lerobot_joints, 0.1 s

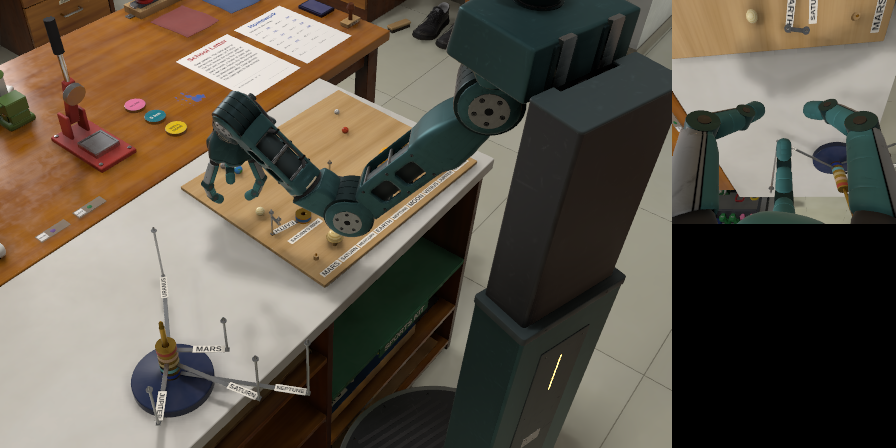R joints -44 31 106 -39 -109 -136, 451 269 196, 5 4 -100, -93 36 -3, 49, tips 0 -32 152, 28 16 152, -28 16 152. Torso joints 675. Base. Camera -575 757 1167, 59 -42 -69, -57 -82 2
{"j1.pos": -44.2, "j2.pos": 31.1, "j3.pos": 106.3, "j4.pos": -38.7, "j5.pos": -109.4, "j6.pos": -136.0, "grip.pos": 33, "thumb_x.pos": 0.0, "thumb_y.pos": -32.4, "thumb_z.pos": 152.3, "index_x.pos": 28.3, "index_y.pos": 16.3, "index_z.pos": 152.4, "middle_x.pos": -28.3, "middle_y.pos": 16.3, "middle_z.pos": 152.4, "t1.pos": 675.0, "forward.pos": 0.0, "left.pos": 0.0, "turn_left.pos": 0.0}

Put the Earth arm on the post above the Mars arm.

{"j1.pos": -40.2, "j2.pos": 29.2, "j3.pos": 106.7, "j4.pos": -41.1, "j5.pos": -110.8, "j6.pos": -132.2, "grip.pos": 33, "thumb_x.pos": 0.0, "thumb_y.pos": -31.8, "thumb_z.pos": 152.4, "index_x.pos": 28.2, "index_y.pos": 16.7, "index_z.pos": 152.4, "middle_x.pos": -28.2, "middle_y.pos": 16.7, "middle_z.pos": 152.4, "t1.pos": 675.0, "forward.pos": -0.2, "left.pos": 0.0, "turn_left.pos": 0.0}
